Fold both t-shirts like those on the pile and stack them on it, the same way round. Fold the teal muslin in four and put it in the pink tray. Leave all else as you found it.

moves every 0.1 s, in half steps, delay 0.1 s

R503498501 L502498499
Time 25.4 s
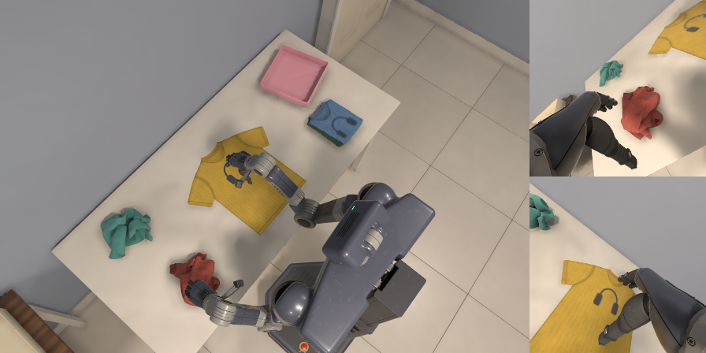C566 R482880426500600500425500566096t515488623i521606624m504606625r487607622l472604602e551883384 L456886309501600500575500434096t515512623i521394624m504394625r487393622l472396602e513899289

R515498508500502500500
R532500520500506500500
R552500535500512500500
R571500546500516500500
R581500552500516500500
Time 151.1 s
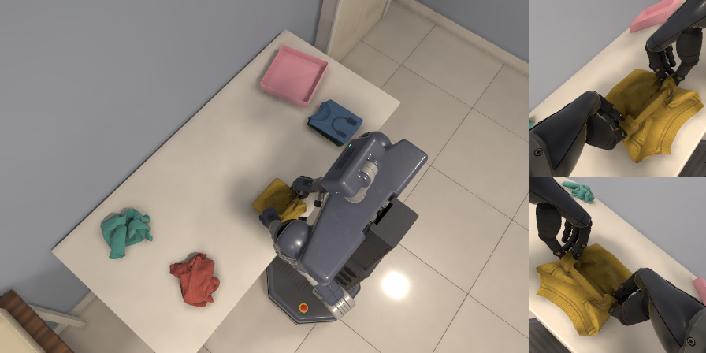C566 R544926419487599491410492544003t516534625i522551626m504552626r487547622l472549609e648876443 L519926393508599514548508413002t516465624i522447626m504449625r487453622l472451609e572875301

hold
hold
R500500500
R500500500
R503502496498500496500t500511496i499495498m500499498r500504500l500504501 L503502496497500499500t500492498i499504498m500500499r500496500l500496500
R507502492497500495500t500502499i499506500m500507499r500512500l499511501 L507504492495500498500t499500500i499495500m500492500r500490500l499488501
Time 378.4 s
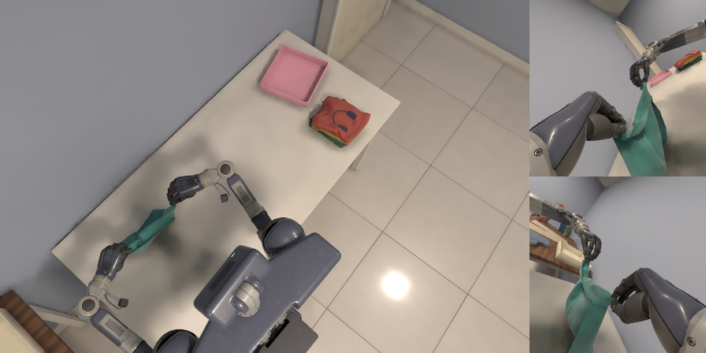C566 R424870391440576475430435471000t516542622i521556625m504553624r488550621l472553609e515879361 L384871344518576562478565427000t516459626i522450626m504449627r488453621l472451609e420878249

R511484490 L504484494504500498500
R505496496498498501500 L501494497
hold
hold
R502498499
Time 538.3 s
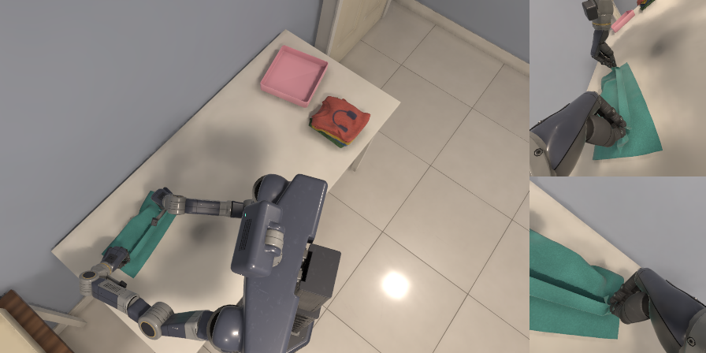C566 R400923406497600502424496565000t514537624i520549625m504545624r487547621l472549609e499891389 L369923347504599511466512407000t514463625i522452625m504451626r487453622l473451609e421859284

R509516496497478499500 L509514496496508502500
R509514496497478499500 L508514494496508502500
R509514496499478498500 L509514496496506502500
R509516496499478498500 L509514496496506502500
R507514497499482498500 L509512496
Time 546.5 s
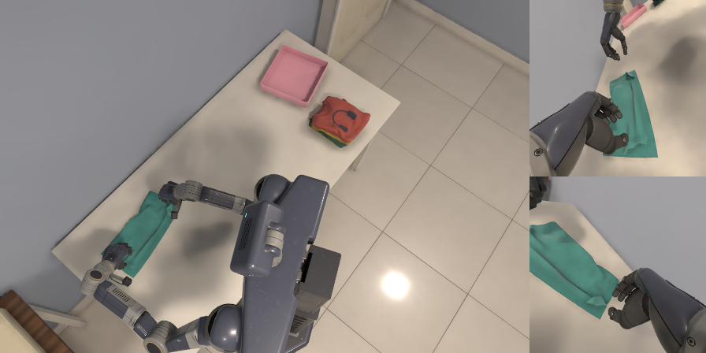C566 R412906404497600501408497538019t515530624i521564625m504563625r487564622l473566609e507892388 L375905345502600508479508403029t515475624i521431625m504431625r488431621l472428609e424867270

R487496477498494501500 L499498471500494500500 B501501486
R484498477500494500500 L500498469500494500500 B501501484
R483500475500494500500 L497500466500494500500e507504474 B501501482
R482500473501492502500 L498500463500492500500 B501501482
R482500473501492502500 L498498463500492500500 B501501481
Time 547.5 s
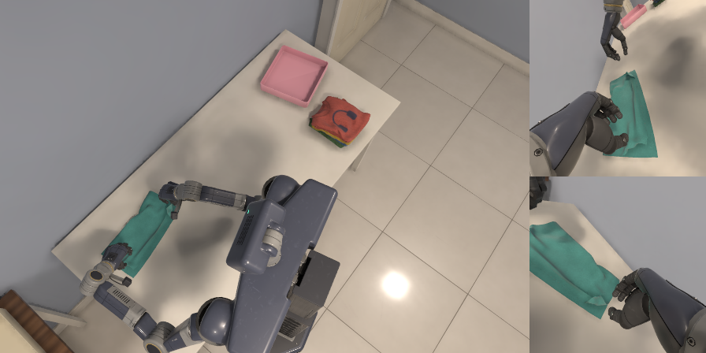C566 R412906404497600501408497538019t515530624i521564625m504563625r487564622l473566609e508890393 L374905345502600509479509403029t515475624i521431625m504431625r488431621l472428609e423873269

R477500467498490501500e483490515 L498498454500490500500 B501502476
R477498467501490502500e481492511 L497498453500490500500 B501501476
R478500464501490502500 L498500454500492500500 B501501476
R479498466500490500500 L499498456498492501500 B501501476
R477498467500490500500 L498498454498490501500 B501502476
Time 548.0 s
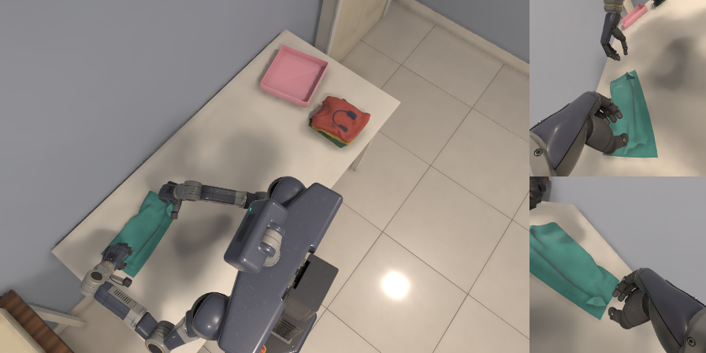C566 R412906404497600501408496538019t515530624i521564625m504563625r487564622l473566609e509888396 L374905344502600509479509403029t515475624i521431625m504431625r488431621l472428609e423876271

R477498467500492500500 L498498454500490500500 B501502477
R477500467500492500500 L498500454500492500500 B501501477
R477498467500490500500 L496500455500492500500 B501501477
R481498469498490501500 L498498459500492500500 B501501477
R481500469499492503500 L499498461499492498500 B501501478
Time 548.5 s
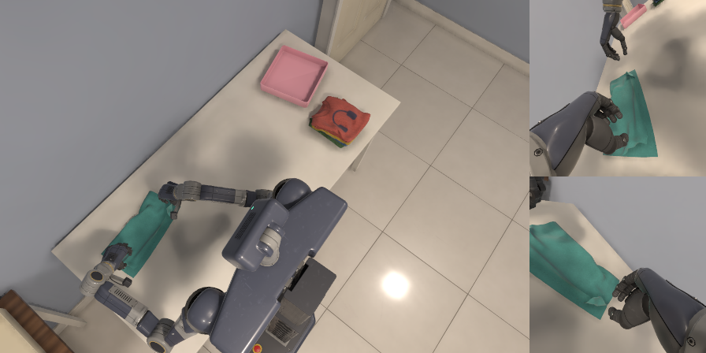C566 R412905404497600501408497538019t515530624i521564625m504563625r487564622l473566609e510886398 L374905344501600509479509403029t515475624i521431625m504431625r488431621l472428609e424879273

R482500471501492502500 L499498461500492500500e512504479 B501501479
R482498471500492500500 L499498461498492501500 B500501481
R482498473500492500500 L498498463498492501500 B500501482
R485498474500492500500 L500500467500492500500 B501501482
R487498477500494500500 L499498470500494500500 B501501483
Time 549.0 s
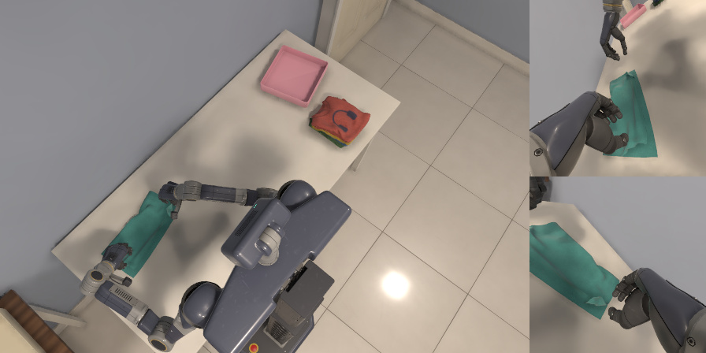C566 R412905404497600501408497538019t515530624i521564625m504563625r487564622l473566609e511884399 L375905344501600508479508403029t515475624i521431625m504431625r488431621l472428609e424881275

R487498482500494500500 L498498472500494500500 B501501485
R489498481 L501498475500494500500 B501501486
R489500483499496503500 L502498477500496500500 B500501488
R490500485499496503500 L501498479500496500500 B500501489
R493498486500496500500 L500498482500496500500 B500501491
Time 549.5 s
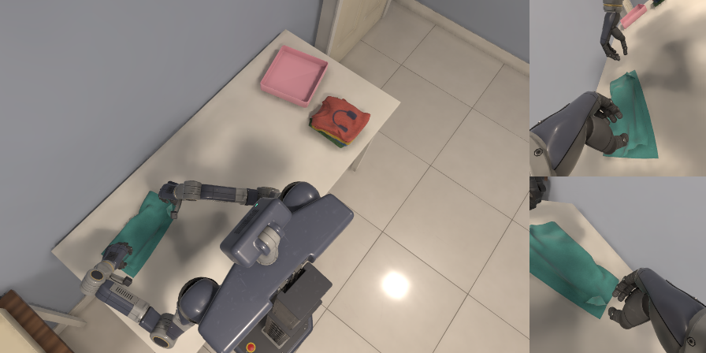C566 R412906404497600501408497539019t515530624i521564625m504563625r487564622l473566609e512883399 L375905345502600509479509403029t515475624i521431625m504431625r488431621l472428609e425883277

R495498489500496500500 L500500487 B501500493
R497500493 L499500489500498500500 B501500494
R498498496500498500500 L501498493 B500500496
R501498497 B500500498
hold
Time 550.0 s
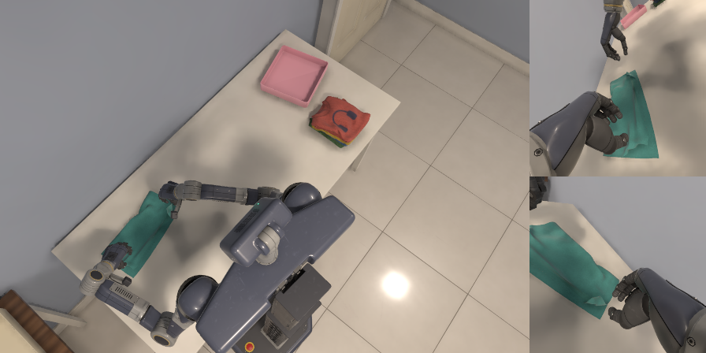C566 R412906404497600501408497538019t515530624i521564625m504563625r487564622l473566609e512882399 L374905345502600509478509403029t515475624i521431625m504431625r488431621l472428609e425883278

L504498498
hold
hold
R503498496500492500500t500498500i500502500m500503500r500502500l500503500 L497498508t500501500i500498500m500498500r500499500l500499500
R500498491500482500500t500491500i500509500m500510500r500509500l500510500 L489496519t500503500i500497500m500497500r500497500l500498500
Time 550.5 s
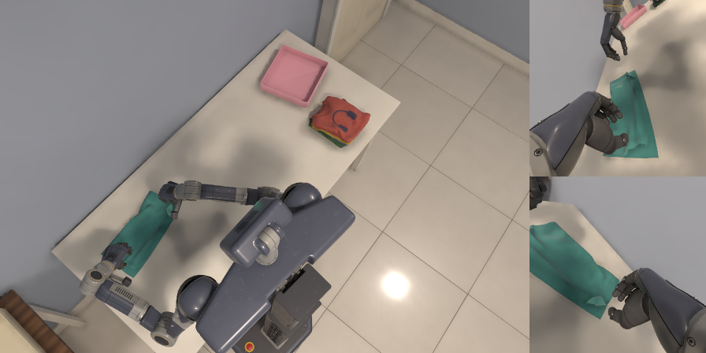C566 R412906404497600501407497537019t515530624i521564625m504564625r487564622l473566609e512882399 L374905345502600509478509403029t515475624i521431625m504431625r488431621l472428609e425883279

R498496487503474501500m500509500 L484494528499500498500
R498496483503470501500 L481494534
R497496479501468502500 L480494536499502498500
R496498478502466499500 L481494538
R493496477502466499500 L483496539498500501500
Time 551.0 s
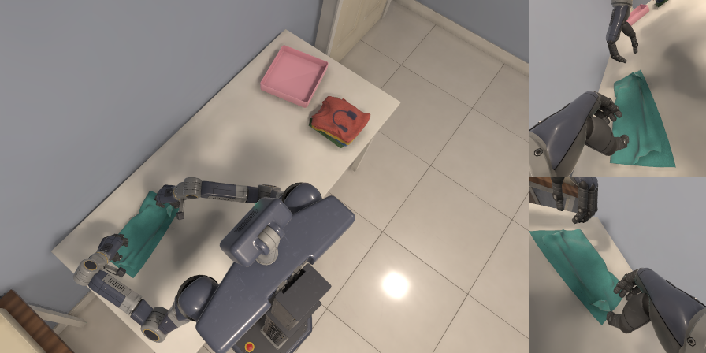C566 R411905399496600502401496511037t515521624i521573625m504573625r487573622l473576609e512881401 L369904354504600508477508403035t515478624i521428625m504428625r488428621l472427609e418879282

R492496475501466502500 L485496538498500501500
R492498475501466502500 L487496537
R492498475503466501500 L490496538499502498500
R491498471503466501500 L491496540
R489498472501466502500 L491498540
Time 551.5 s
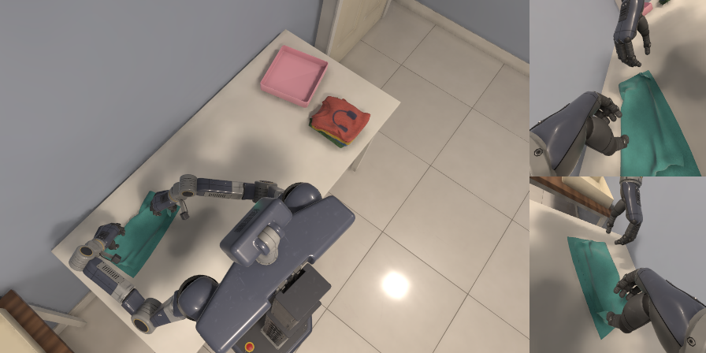C566 R408905392496600503402496478037t515521624i521573625m504573625r487573622l473576609e509878404 L365904364505600506477507403035t515478624i521428625m504428625r488428621l472427609e410874289

R488498470501466502500 L492498539497500499500
R487498469503468501500 L494498543
R486498467503468501500 L497498544497500499500
R485498465501466502500 L499498545499500498500
R484498461501466502500 L502498546499500498500
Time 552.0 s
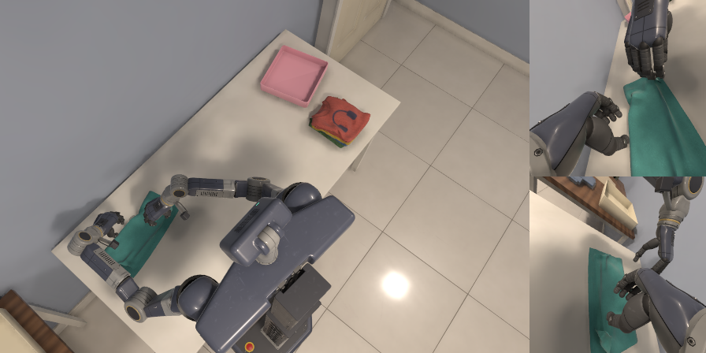C566 R403905384494600503414496448037t515521624i521573625m504573625r487573622l473576609e502874405 L362904376507600504476505403035t515478624i521428625m504428625r488428621l472427609e405869297

R481498460502466504500 L502500546496500497500
R479498461502466504500 L503500547
R479498461501468502500 L507500546499500498500
R484498468503476501500 L507500537
R490498476501484502500e476480496 L506498526498500501500
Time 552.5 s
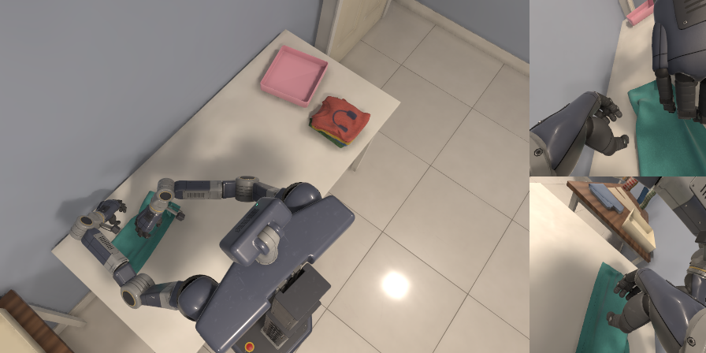C566 R396905373491600503435496424037t515521624i521573625m504573625r487573622l473576609e492867403 L363905389509600502476504403035t515478624i521428625m504428625r488428621l472427609e402863307

R497498488501490502500 L506498513
hold
hold
hold
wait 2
R505498502 L504498500
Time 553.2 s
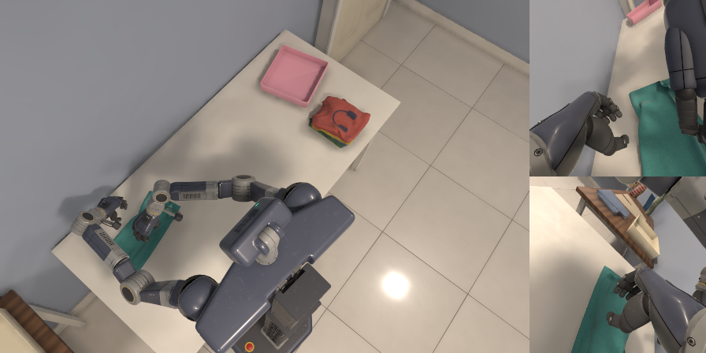C566 R395905371491600503439497420037t515521624i521573625m504573625r487573622l473576609e489865403 L363905391509600501476503403035t515478624i521428625m504428625r488428621l472427609e402862310

hold
R505500502 L504496500
R504500500
hold
hold
R502502499 L503502501
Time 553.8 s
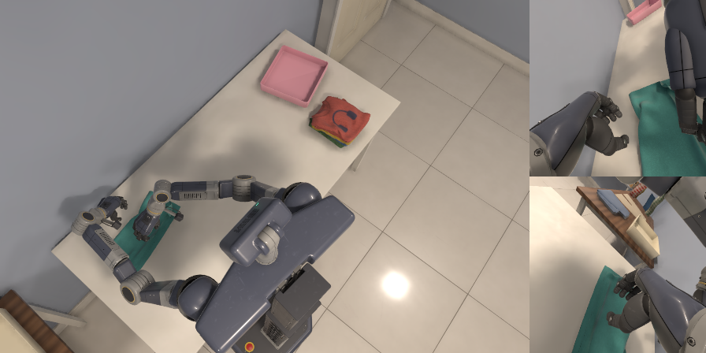C566 R396905371491600503439497421037t515521624i521573625m504573625r487573622l473576609e489865403 L363904391509600501476503403035t515478624i521428625m504428625r488428621l472427609e402862310

R503514501e497514499 L504516500e496510500
R504532500e497532499 L504532500e496528500
R504546500e499542498 L502544499e499538503
R502548499e498542496 L502548499e500538504
R502544499e498540496 L504544500e500538504
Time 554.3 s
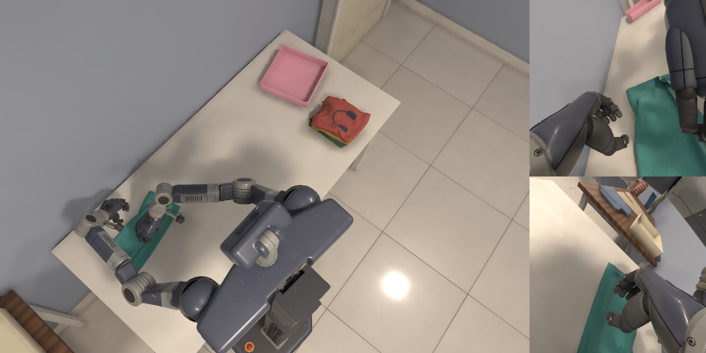C566 R396913371491600503439497421037t515521624i521573625m504573625r487573622l473576609e489871403 L363913391509600501476503403035t515478624i521428625m504428625r488428621l472427609e401867310

R504536500e497538499 L504536500e500538504
R504536500e498538501 L504534498e500536504
R503532501e496536502 L504530498e497534504
R502518499e495526503 L502518499e496526502
hold
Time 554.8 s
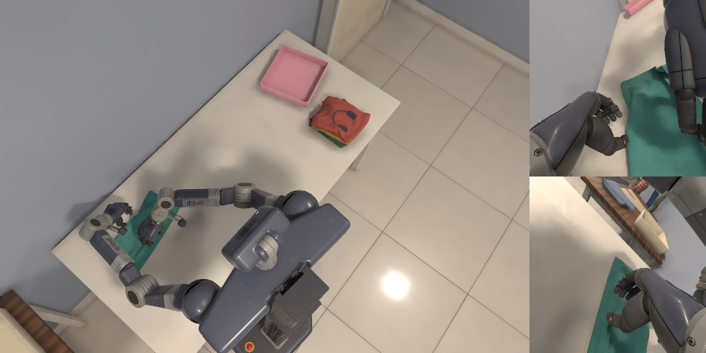C566 R396924371491600503439497421037t515521624i521573625m504573625r487573622l473576609e489882403 L364923391509600501476503403035t515478624i521428625m504428625r488428621l472427609e401878310

hold
hold
hold
hold
R502504499 L504504498
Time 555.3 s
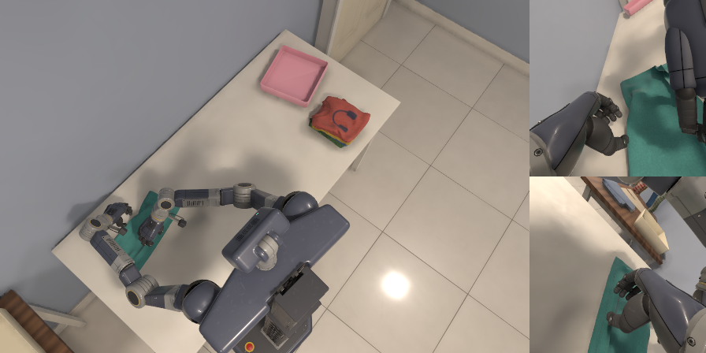C566 R396923371491600503439497421037t515521624i521573625m504573625r487573622l473576609e489884403 L363923391509600501476503403035t515478624i521428625m504428625r488428621l472427609e401880310

R502510499 L505508497
R501516497 L506514495502500499500
R499520498499500498500 L505518493
R499522498 L505520493
R502520499 L505520496
